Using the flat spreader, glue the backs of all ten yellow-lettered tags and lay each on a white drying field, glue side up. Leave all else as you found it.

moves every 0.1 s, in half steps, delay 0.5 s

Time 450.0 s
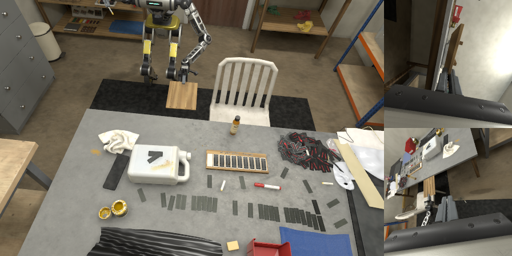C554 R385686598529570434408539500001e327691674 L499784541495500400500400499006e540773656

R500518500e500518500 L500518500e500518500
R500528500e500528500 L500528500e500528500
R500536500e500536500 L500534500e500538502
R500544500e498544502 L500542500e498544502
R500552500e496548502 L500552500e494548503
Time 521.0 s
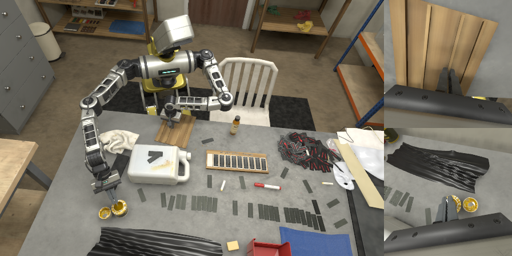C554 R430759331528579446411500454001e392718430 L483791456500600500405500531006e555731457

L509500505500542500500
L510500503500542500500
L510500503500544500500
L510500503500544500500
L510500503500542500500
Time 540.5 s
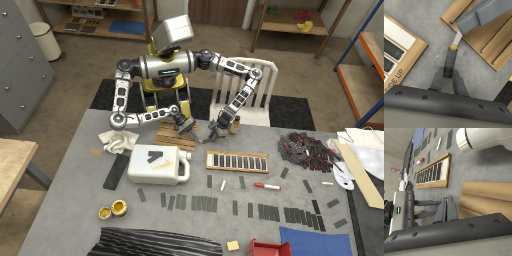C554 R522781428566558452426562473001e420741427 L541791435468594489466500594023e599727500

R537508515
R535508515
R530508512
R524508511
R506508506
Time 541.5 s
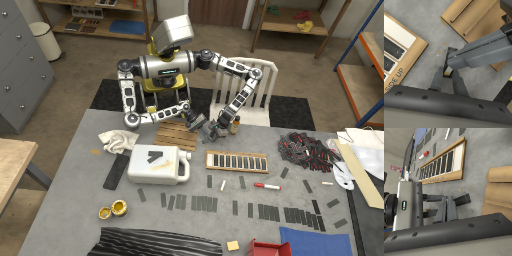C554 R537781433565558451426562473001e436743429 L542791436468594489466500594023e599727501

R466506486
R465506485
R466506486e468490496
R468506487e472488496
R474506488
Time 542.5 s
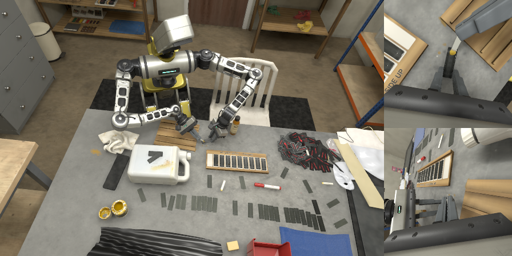C554 R524781428567557453427563473002e420741427 L541791435468594488466500594023e599727500

R493486496496500507500
R487468495490496510500 L501498498
R489464494474484522500e506446485 L501482498500498500500
R489478494460474535500e524432486 L499466493500492500500
R489484494449468543500e527430487 L498470478501478498500
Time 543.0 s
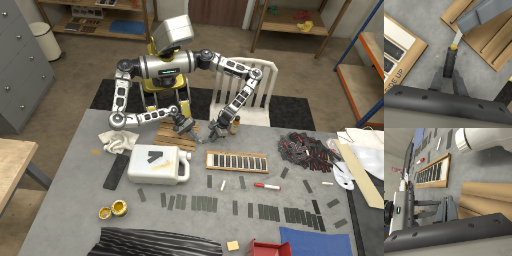C554 R521781428567557453427563473002e418741427 L541791435468594488466500594023e599727500

R489486494447466544500e527436492 L493482462501462498500
R489486494446466546500 L492490448501444498500
R489486494446464546500e531434501 L492492439503430499500
R489486494446464546500e534432505 L494490435503424499500e476490451
R489486494446466546500e535436507 L494490435501422498500
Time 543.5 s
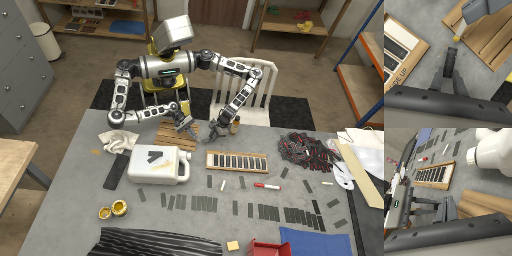C554 R519775426563559449422544455001e420731424 L541788435468594488464500593023e599726501

R491484495447466544500e537438511 L493490437499424497500
R491488495448466545500e534440516 L495496443502430496500
R491484495446466546500e535440519 L497494455501446498500
R491484495446466546500e536442522 L498494470500464500500
R493482496449468543500e534444525 L499496486500482500500
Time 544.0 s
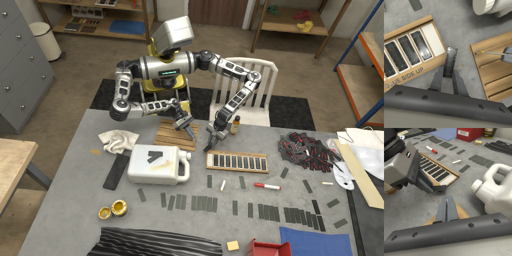C554 R516772425557555440435486425001e428713424 L540785422478595477425499567023e595725491

R493486496453470541500e531450526
R495488497462476532500e524462522 L500500500500498500500
R494490499475484521500e516472517 L500500500
R496496498488492509500e509488509
R500500500496498503500
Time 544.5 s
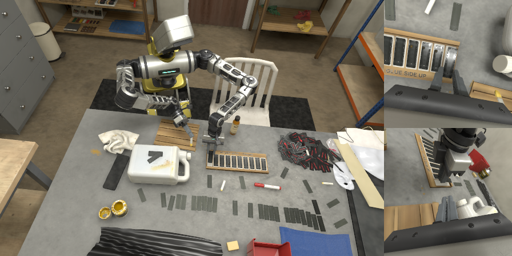C554 R514768424557546432479428434001e438696428 L539782408496595470401500512023e587722478

hold
R500500500
hold
R500500500500500500500
hold
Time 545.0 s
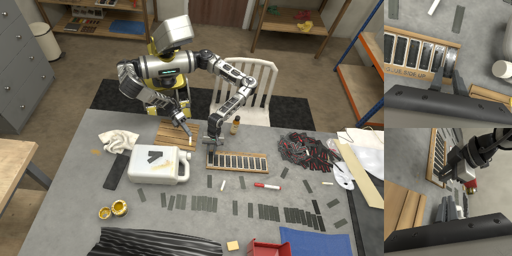C554 R512764423560538430515408463001e443687434 L539782406498595470400500506023e586722477

L499500502
hold
hold
hold
L500514500
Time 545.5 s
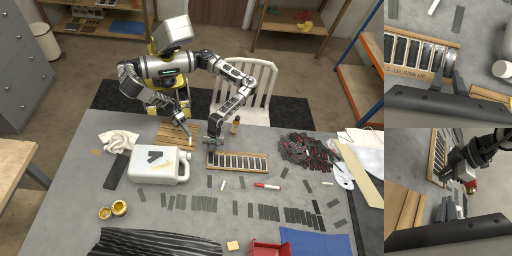C554 R512764423560538430515408464001e443687434 L539782406498595470400500506023e586722477

L503528499
L501532498
L500524500
L499514502
L500504500500500500510
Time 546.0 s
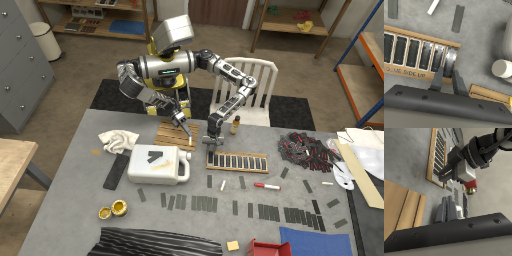C554 R512764423560538430515408464001e443687434 L538782407498595470400500506023e586722478

L500500500500500500507
hold
hold
hold
hold
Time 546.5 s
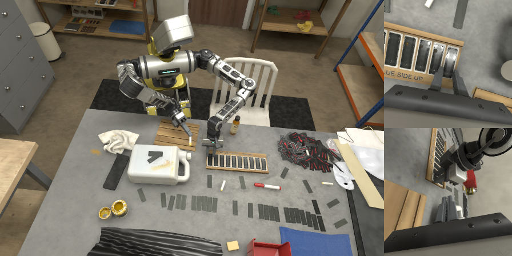C554 R512764423560538430515408464001e443687434 L539789407498595470400500506023e586725477

L500496500
L500484500
L500472500500500500503
L500466500
L500468500
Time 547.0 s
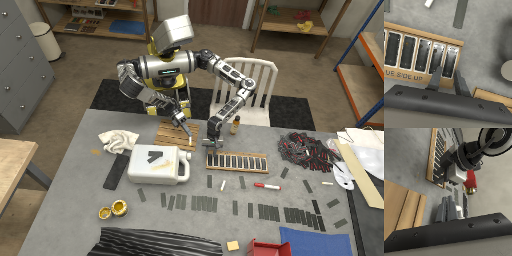C554 R512764423560538430515408464001e443687434 L539789407498595470400500506030e586725477

L500482500
L500494500
hold
hold
hold
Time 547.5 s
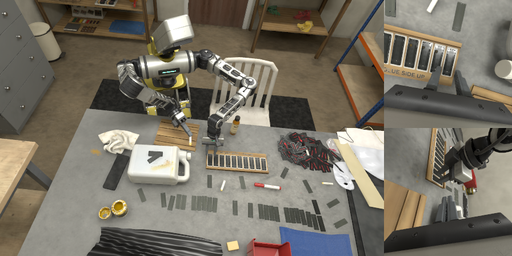C554 R512764423560538430515408464001e443687434 L539783407498595470400500506033e586723478

hold
R524500506 L509486512512498502497
R546500511 L518468526525496504494
R555500516 L508444536544492508500
R551498516 L485428544558490511497
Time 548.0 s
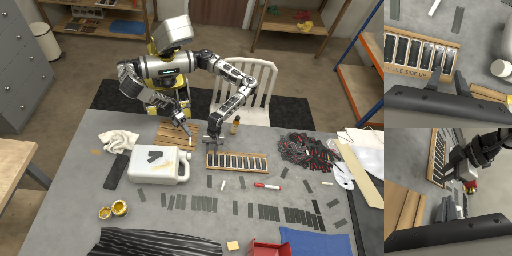C554 R512764423560538430515408464001e443687434 L539781407498595470400500506033e587722478

R531500510e519512503 L450422539566490513500
R510500503e500510496 L425428530564492512500
Re496502498 L426444519550494509500
L447464510531496505500e443484462
L473484504514498503500e469486481
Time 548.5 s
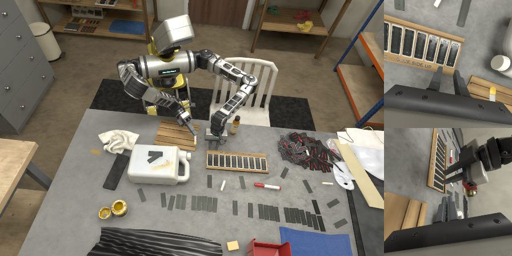C554 R520764425560538430515408464001e449689435 L541774412495599488400496502027e586719476

hold
hold
L500500500500500500500
L499504502
L497520505
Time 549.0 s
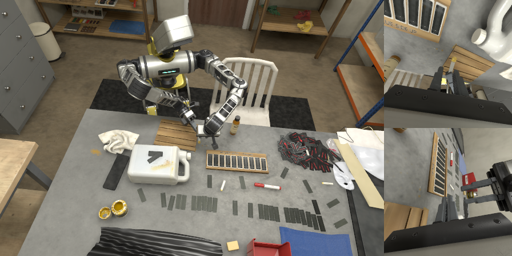C554 R524764426560538430515408464001e451691435 L525758418485593535401487491024e568713462

L493538510499502502500
L492544511499504502500
L492542511
L494526506500502500500
hold
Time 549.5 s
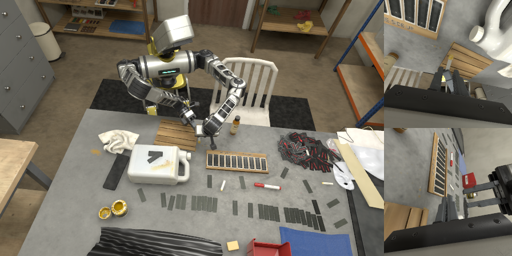C554 R524764426560538430515408464001e451691435 L524757419485592536401487491024e567712462

hold
L500498500500500500476
hold
hold
hold
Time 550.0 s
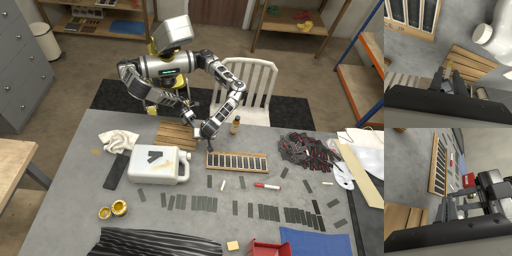C554 R524764426560538430515408464001e451691435 L522767421485592537401486493024e569717462

hold
hold
R500500500500500500516
hold
hold
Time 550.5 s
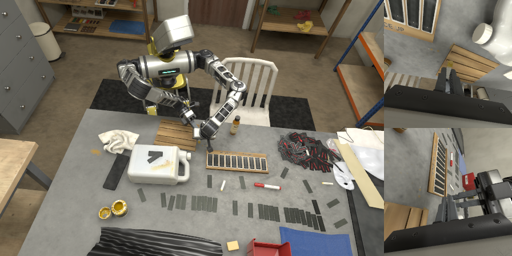C554 R524764426560538430515408464001e451691435 L522767421485592537401486493010e569717462

hold
hold
hold
R494496506
R485490519
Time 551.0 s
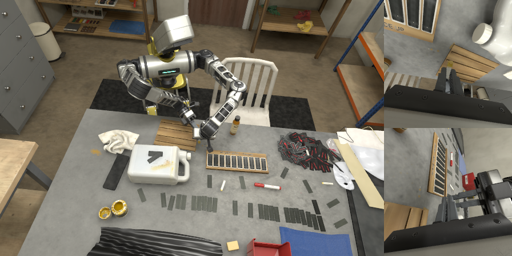C554 R524764426560538430515408464001e451691435 L522767421485592537401486493010e569717462

R471482525500500500505 L507504508497506501500
R458474523 L521508520493516501500
R454470500500500500511 L540514540486530501500
R458472468 L559520559477544501500
R460476440500500500515e427468497 L572524573472556501500
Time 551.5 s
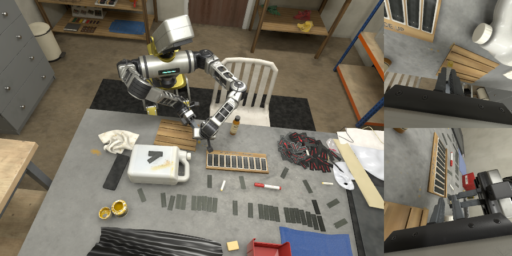C554 R523764427560538430515408464017e451690435 L522767421485592537401486493010e569717462

R459476424e415472497 L576526578470562502500
R462476427500500500507e407494491 L575526577472562501500
R470482445e419514486 L568526571475558500500
R483490468e448516490 L555534559479546500500
R493496487e480508496 L538548543484532500500
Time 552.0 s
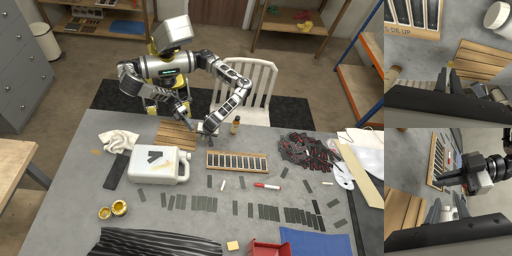C554 R514758429560538430515408464033e441684434 L528769428490595531402486511010e580717470

R499500497e496502498 L522554526491520500500
L510550510
L504544502499502502500
L500538500
L500528500
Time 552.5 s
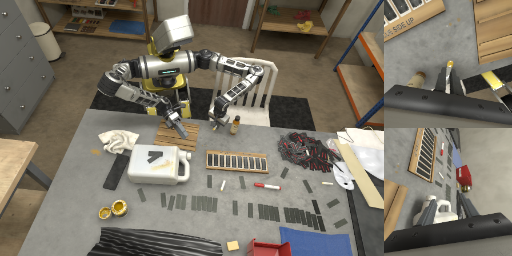C554 R505752412560538430516408464055e421683432 L548776447500600506423496564010e599719498

hold
L500502500500500500518
hold
hold
hold
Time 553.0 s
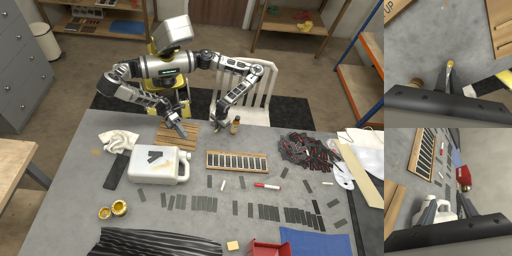C554 R504752411560538430516408464055e420683432 L552791452500600500432500573010e601724504

hold
hold
L500482500
L500458500500500500503
L500428500
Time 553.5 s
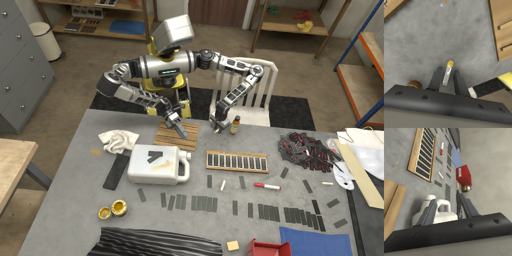C554 R504752412560538430516408464055e420683432 L552792452500600500432500573028e601724504

L500408500501500498515
L501398498
L500402500500500500509e498462499
L500422500e498466499
L500448500
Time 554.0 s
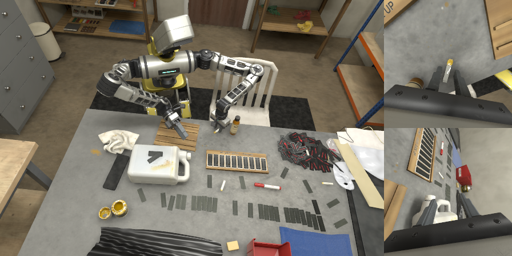C554 R504752411560538430516408464055e420683432 L552788452500600500432500573031e601723505

L500476500
L500494500
hold
hold
L500500500
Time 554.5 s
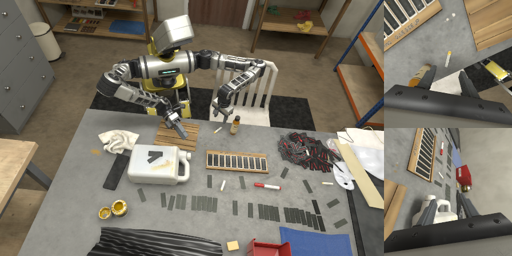C554 R504752411560538430516408464055e420684432 L552765452500600499432500573055e601714505

hold
hold
hold
hold
hold
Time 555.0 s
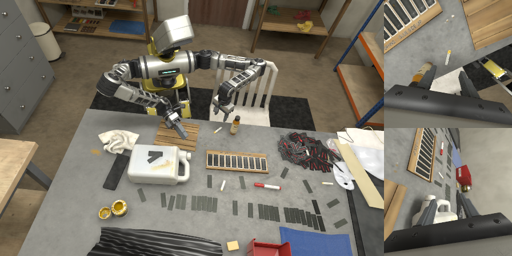C554 R504752412560538430516408464055e420683432 L552760452500600500432500573055e601713505

hold
hold
hold
hold
hold
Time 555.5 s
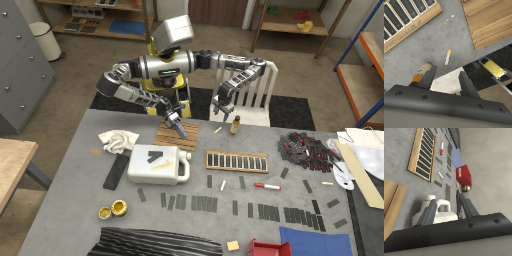C554 R504752411560538430516408464055e420684432 L552760452500600500432500573055e601713505

hold
hold
hold
hold
hold
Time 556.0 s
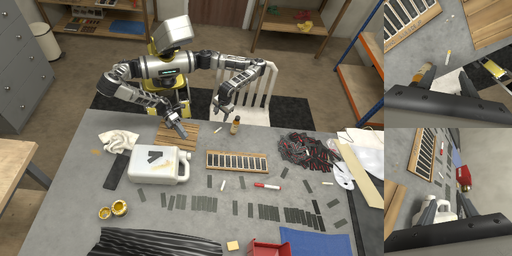C554 R504752412560538430516408464055e420684432 L552760452500600500432500573055e601713505

done
